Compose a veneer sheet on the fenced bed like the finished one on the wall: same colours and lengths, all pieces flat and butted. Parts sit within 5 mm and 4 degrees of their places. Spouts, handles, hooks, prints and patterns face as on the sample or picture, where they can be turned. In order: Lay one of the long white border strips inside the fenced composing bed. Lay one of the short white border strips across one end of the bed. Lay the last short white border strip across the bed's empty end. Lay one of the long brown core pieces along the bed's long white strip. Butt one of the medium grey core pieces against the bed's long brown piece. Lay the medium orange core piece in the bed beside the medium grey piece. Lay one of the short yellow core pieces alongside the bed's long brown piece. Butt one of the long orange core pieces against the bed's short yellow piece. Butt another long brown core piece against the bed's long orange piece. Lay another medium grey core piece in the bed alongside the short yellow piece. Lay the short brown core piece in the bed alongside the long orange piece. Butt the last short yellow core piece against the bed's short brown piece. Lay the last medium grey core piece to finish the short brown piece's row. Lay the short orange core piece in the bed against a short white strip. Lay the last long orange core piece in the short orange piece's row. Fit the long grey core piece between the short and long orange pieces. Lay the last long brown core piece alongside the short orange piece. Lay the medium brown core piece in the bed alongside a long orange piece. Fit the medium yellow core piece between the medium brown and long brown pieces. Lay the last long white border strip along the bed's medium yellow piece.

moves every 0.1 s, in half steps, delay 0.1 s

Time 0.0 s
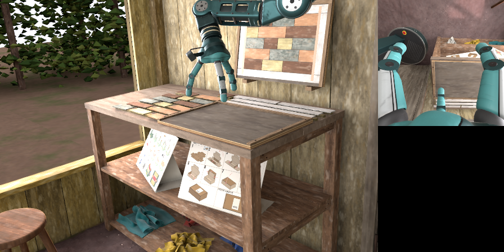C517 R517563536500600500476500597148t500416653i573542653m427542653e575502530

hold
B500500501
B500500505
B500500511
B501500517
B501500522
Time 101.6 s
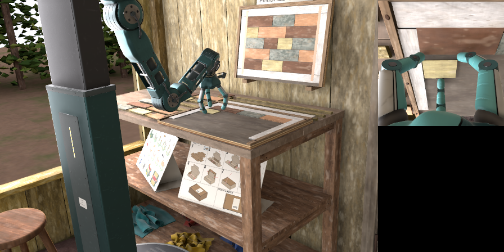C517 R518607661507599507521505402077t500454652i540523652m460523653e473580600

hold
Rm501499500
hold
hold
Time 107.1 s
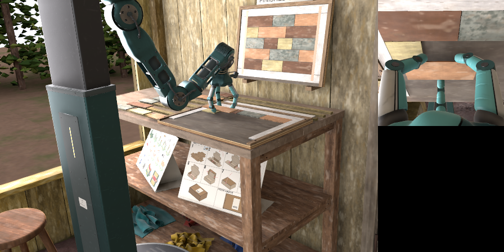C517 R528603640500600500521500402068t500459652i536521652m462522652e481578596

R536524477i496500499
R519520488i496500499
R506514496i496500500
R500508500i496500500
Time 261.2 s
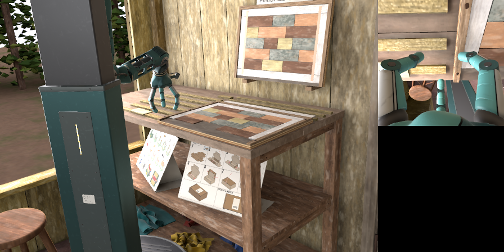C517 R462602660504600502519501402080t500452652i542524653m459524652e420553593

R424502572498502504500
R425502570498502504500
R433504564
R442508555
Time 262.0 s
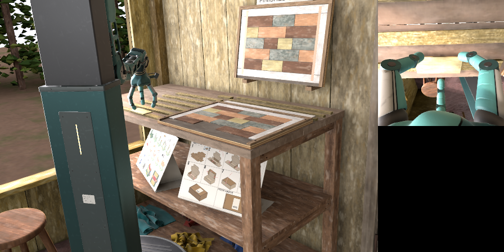C517 R437604684501600500518500402080t500452652i542524653m459524652e425553602

hold
hold
R500514500
R500528500
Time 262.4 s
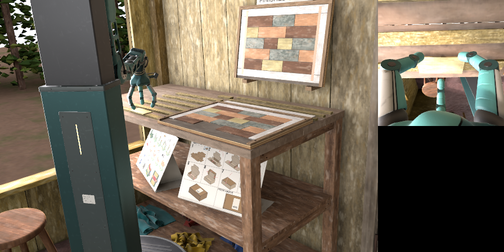C517 R436604684500600500518500402080t500452652i542524653m459524652e425553603

R500530498
R500524498
R500514500
hold
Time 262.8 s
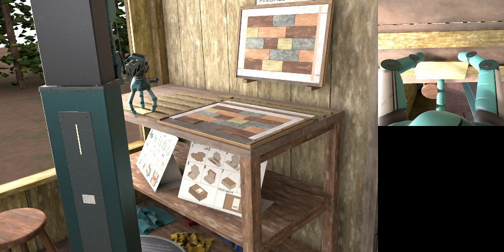C517 R436610684500600500518500402080t500452652i542524653m459524652e425553602

hold
R500500500
Rt500503500i498499500m502499500
Rt500508500i493496500m507496500
Rt500501500i498499500m501499500
Rt500504499i494497499m506497499
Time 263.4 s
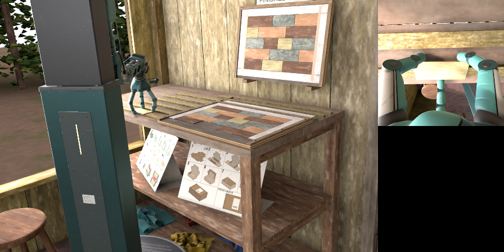C517 R436610684500600500518500402072t500457652i539522653m461522652e425553602

R500498500t500503499i495497499m505497499
R500488500m506497499
R504478498t500503500m506497499
R515466485t500503500i496498499
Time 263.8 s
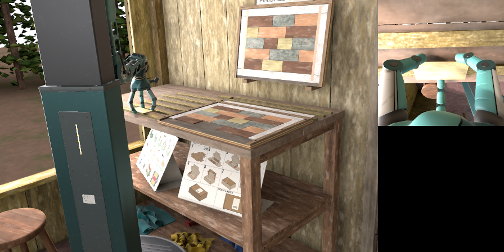C517 R436609684500600500518500402069t500458652i536521652m462522652e425553602

R529462468
R548470448
R563484431
R570494424498498500500
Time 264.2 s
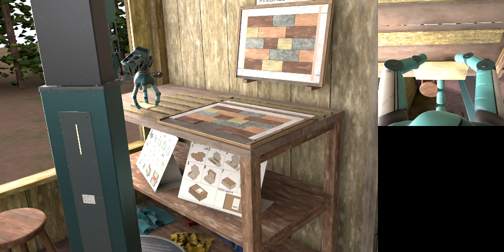C517 R444602676500600501518501402068t500458652i536521652m462522652e424553598

R574498422
R574500422
R574500420
R574500420
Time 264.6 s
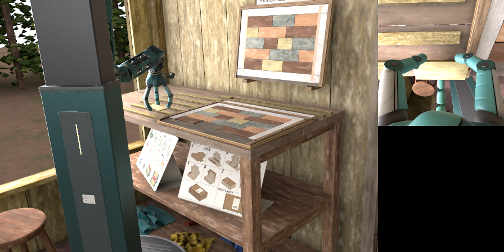C517 R459602659500600500519500402068t500458652i536521652m462522652e420553593

R576500420
R574500422498498500500
R576500422
R576500422
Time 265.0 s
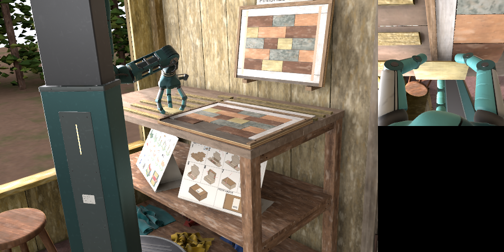C517 R475601643499600501520501402068t500458652i536521652m462522652e420553595

R576500422
R574500422
R576500420498498500500
R574500420
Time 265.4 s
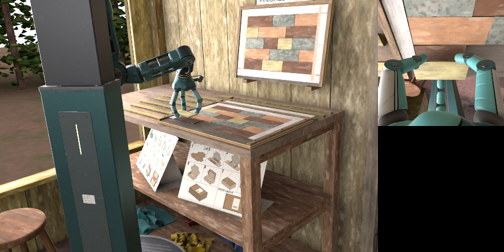C517 R493601624499600501521501402068t500458652i536521652m462522652e432553599

R572502424
R565510433
R553518441
R537522459
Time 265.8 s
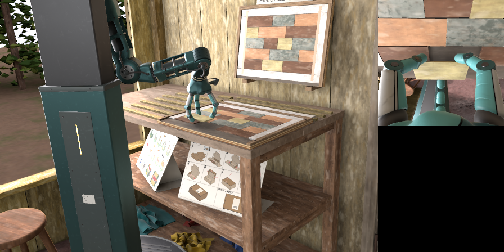C517 R505603611499600500521501402068t500458652i536521652m462522652e442551597

R522522476
R509518489
R504512498
R500506502500500498500
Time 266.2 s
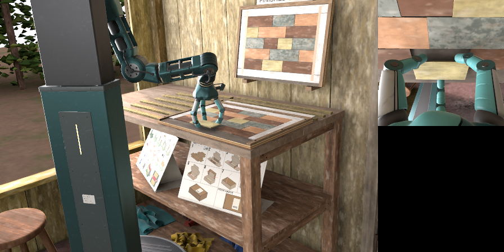C517 R510607606499600500521500402068t500458652i536521652m462522652e448550595

hold
hold
R500500500
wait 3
R502500500500498500500
hold
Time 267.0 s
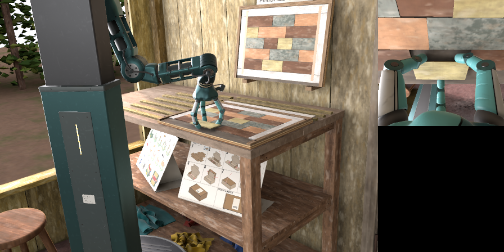C517 R510608606500600500521500402068t500458652i536521652m462522652e448550595

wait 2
Rt500502500m505497500
Rt500499500i501500500m502499500
R500498500t500497500i503502500m499500500
Rt500496501i504502501m498501500
